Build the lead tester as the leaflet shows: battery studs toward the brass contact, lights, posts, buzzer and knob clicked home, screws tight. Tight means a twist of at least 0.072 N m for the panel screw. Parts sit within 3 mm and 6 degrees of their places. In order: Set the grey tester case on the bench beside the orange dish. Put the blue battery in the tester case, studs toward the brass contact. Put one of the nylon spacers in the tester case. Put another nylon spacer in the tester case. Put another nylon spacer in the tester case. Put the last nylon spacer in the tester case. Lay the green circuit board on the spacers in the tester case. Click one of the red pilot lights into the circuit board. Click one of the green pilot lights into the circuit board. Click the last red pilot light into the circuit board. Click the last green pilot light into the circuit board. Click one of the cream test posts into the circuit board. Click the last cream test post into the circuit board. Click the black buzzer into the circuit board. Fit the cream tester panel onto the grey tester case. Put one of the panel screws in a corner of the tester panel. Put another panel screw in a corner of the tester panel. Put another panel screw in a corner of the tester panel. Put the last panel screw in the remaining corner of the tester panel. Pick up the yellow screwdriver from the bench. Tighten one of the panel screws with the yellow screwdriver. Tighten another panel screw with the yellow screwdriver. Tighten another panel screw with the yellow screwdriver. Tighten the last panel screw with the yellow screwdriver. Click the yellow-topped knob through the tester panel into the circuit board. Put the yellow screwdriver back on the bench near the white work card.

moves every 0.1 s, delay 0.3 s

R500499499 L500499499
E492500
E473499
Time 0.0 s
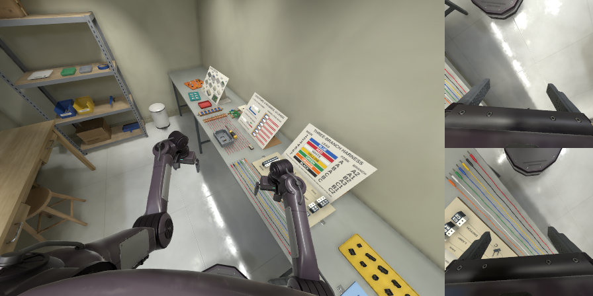C548 R555672330500600500401500513110e552628241 L453666363500600500401500513110e450620277 E507547

E444498
E414496
E386495
E364494
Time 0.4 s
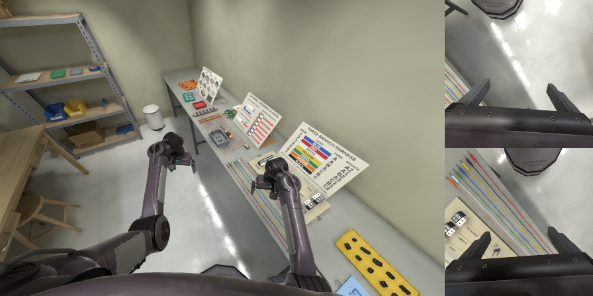C548 R548672333500600500400500506110e551628244 L444666360500600500400500507110e447620274 E504547

E350493
E345493
E349493
E362494
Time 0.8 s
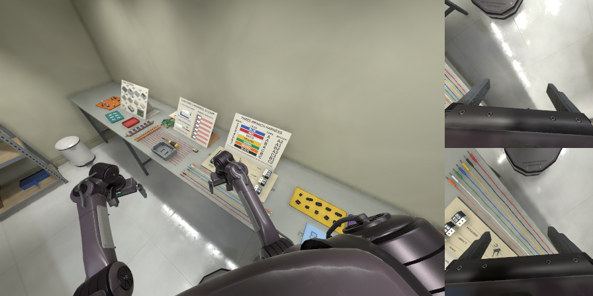C546 R492672344500600500410500457110e537629267 L388667316500600500410500457110e432620243 E475545

E383495
E411496
E444498
hold
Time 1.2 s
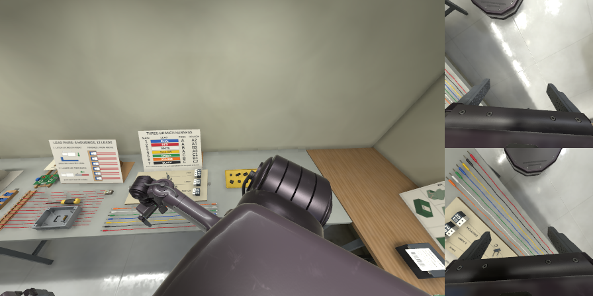C545 R424673315500600500454500411110e507629282 L358667230500600500454500411110e438621199 E437544

hold
hold
hold
hold
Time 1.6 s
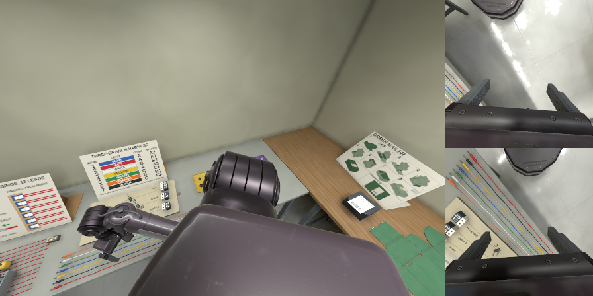C544 R405673294500600500478500403110e493630282 L362668195500600500477500403110e447621184 E423543

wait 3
R500499502501499501500
R498498505502497502500
R496497508504495504500
R494495509505492505500
R493494511506490506500
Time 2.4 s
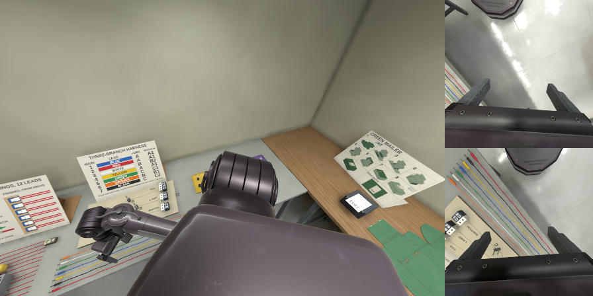C544 R404673294499600502480501402110e493630283 L362668194500600500478500402110e447621184 E423543

R491493512508489507500
R490493513509487507500
R490492513509484507500
R491491511510481507500
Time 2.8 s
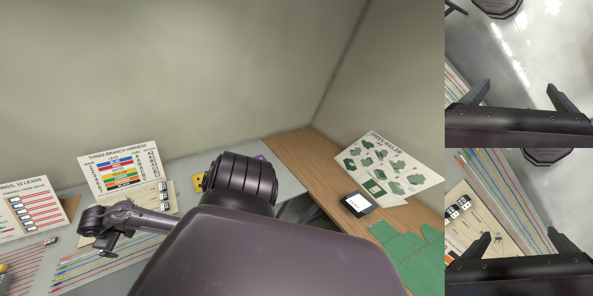C544 R401671298491599509492509401110e494630287 L362668194500600500478500402110e447621184 E423543

R492492509511479507500
R494493508511477506500e501492532 L502499500
R497494506511476504500e501490533
R500495504511475503500e502487535
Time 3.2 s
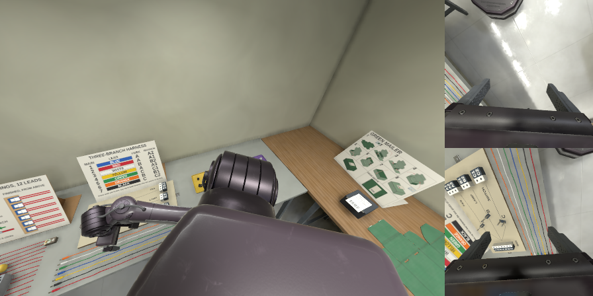C544 R396668303476595520516524404110e496629298 L362668194500600500478500402110e447621184 E423543

R503496503510474502500e503484537
R506496504510474501500e502481537
R507495505511474500500e500478538
R509496507511476498500e499474537
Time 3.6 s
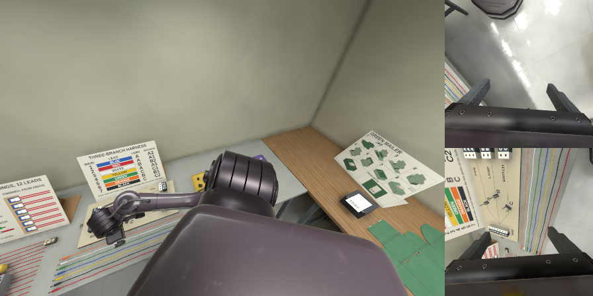C544 R395666306462589524548541423110e498625314 L362668194500600500478500402110e447621184 E423543

R511495511511478498500e498469536
R513494516511479497500e499465537
R516494522511481496500e500462534
R519494526510484495500e502459532
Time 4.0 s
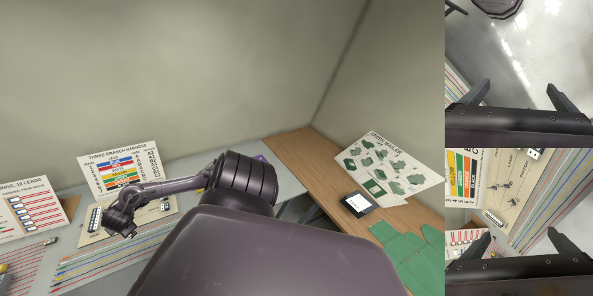C544 R398664308454586523573551455110e500614331 L362668194500600500478500402110e447621184 E423543

R525495530509486494500e507458528
R531496534508488493500e512456524
R537498537508490491500e514456520
R543498539507493490500e518457516
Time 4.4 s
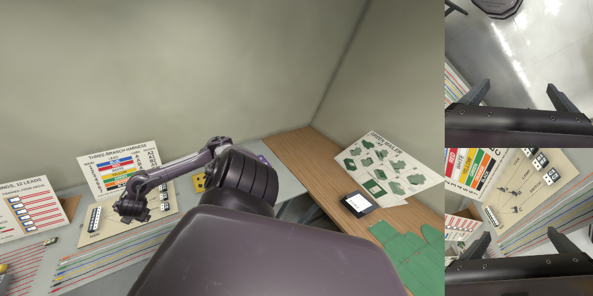C544 R405662319453585524585551485110e501597347 L362668194500600500478500402110e447621184 E423543

R548497539505495489500e521457512
R552496538503497488500e523460507
R556496536502500488500e525463504
R559496531501502489500
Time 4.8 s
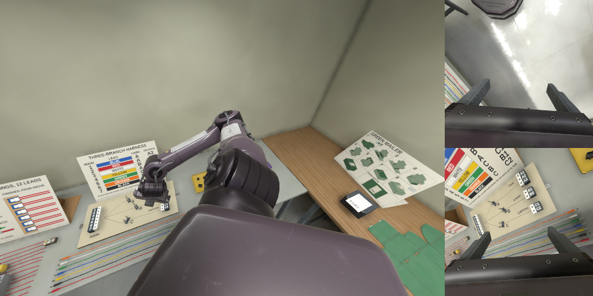C544 R425661338464589528593537504110e511571357 L362668194500600500478500402110e447621183 E423543

R560494526499503490500
R562494520497505490500e531472493
R560494514496506491500e531478490
R556495507495507493500e532481487
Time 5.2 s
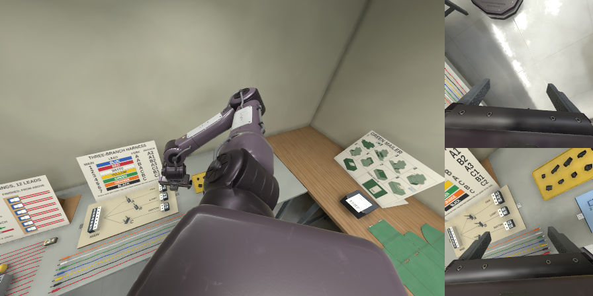C544 R448659351478593530597522503110e521558358 L362667194500600500478500402110e447621183 E423543

R553496501494508494500e529485486
R549496496493508495500e529487484
R544497491493507496500e526489484
R539498487493507497500e524492484
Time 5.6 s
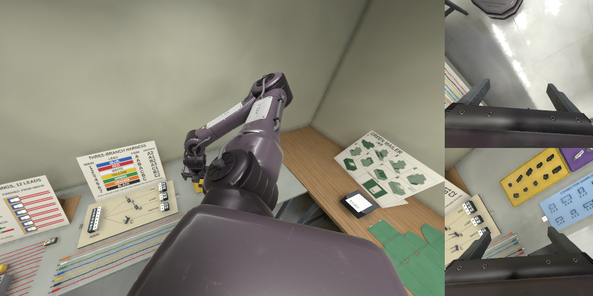C544 R473657357492597525599510492110e537546353 L362668194500600500478500402110e447621183 E423543

R534498485493508498500e522495484
R529499484493507499500e519497485
R523499484493506500500e517498486
R518499485494506500500e515499488
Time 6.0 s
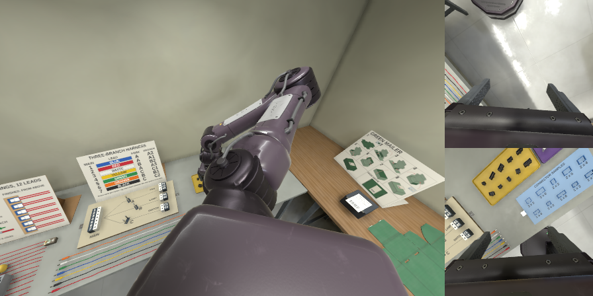C544 R492656353500599514598503480110e549541345 L362667194500600500478500402110e446621183 E423543

R515499485495505500500e511500490
R512499487496504501500e508500491
R508500490497503501500e506500494
R505500494498501500500e503501498
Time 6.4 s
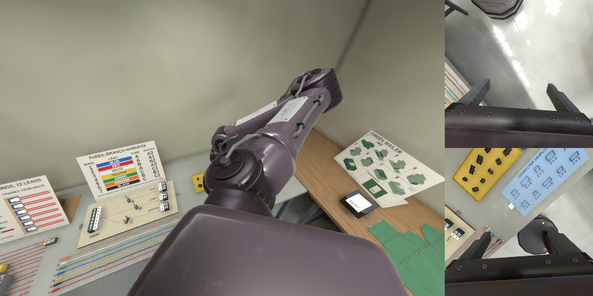C544 R501656346501600504595501470110e557539338 L362668194500600500478500402110e446621183 E423543

R503499496
R502499498
hold
hold
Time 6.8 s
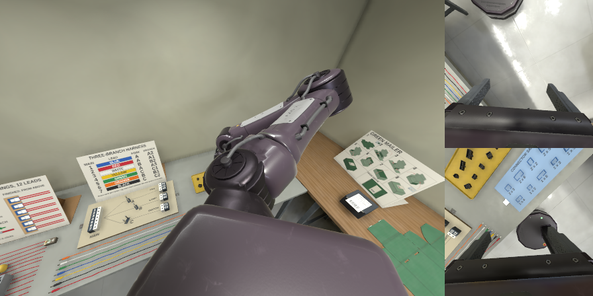C544 R504656343500600500594500467110e561539335 L362668194500600500478500402110e446621183 E423543

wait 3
R501499498
hold
hold
R501499498
L500498499500500501500
L496496501500501502500
R501499499 L492493505500502504500
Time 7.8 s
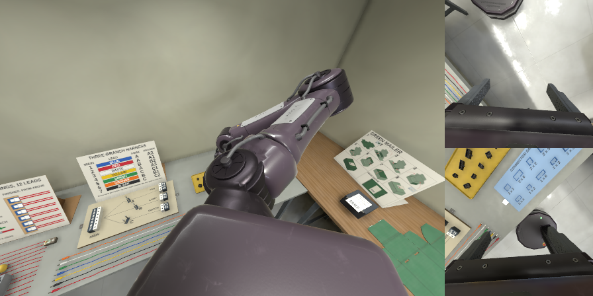C544 R504656343500600500594500467110e561539334 L362668194500600500478500402110e446621183 E423543

L488489509499503506500
L484486511499505509500
L481483515499506511500
L480480520500507511500
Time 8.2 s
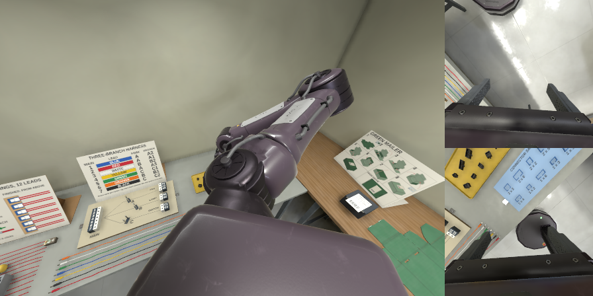C544 R504656343500600500594500467110e561539334 L358665197494600499475498403110e445620183 E423543

L479478524500509512500e486491493
L481477528500510513500e485490490
L484477532500511513500e485491489
L488479535501513513500e486490488
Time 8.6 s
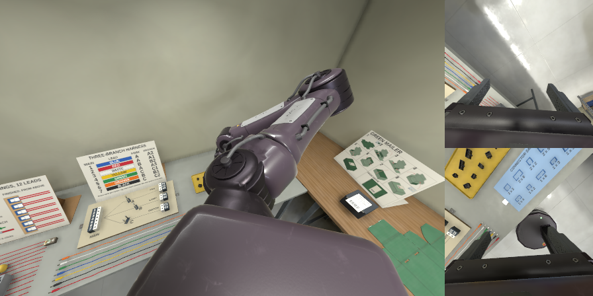C544 R504656343500600500594500467110e561539334 L350657205479598499467492406110e443619180 E423543

L493482536501515512500e486489487
L499486535500517510500e485488485
L505493531500518508500e485487483
L509500526499518506500e486485481
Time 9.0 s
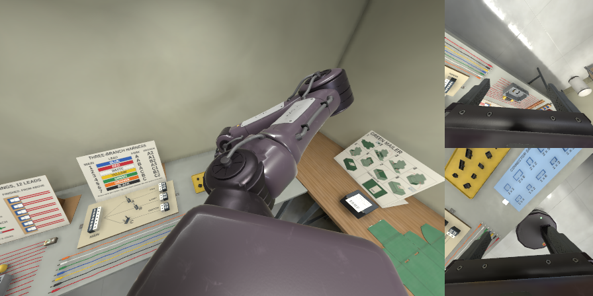C544 R505656342500600500594500467110e561539334 L343648220461592505452484414110e437615176 E423543

L514502522498519504500e486483481
L517500520498520504500e484480481
L518496517496521504500e483476481
L520494512495521503500e483473483
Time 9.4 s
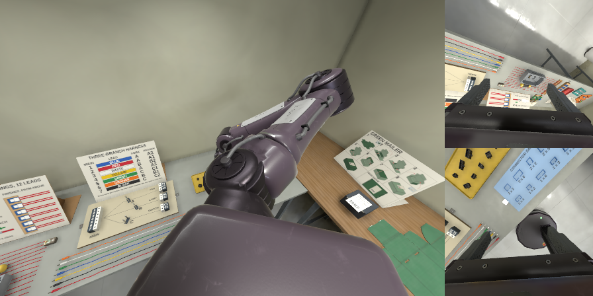C544 R504656342500600500594500467110e561539334 L346646234453587515433476430110e430609168 E423543

L523498505494520501500e484472483
L527505497492518500500e486472483
L529510488491517498500e489471483
L529514478490515495500e491472483
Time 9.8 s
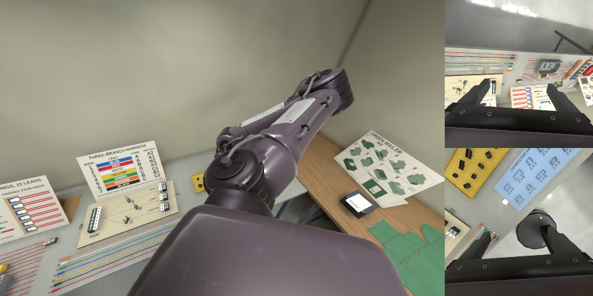C544 R505656342500600500594500467110e561539334 L354645241455586523416468456110e423599160 E423543

L529516471490513493500e493473483
L529516466490511493500e496474482
L529514462491510492500e498474482
L529513460491509491500e500476482
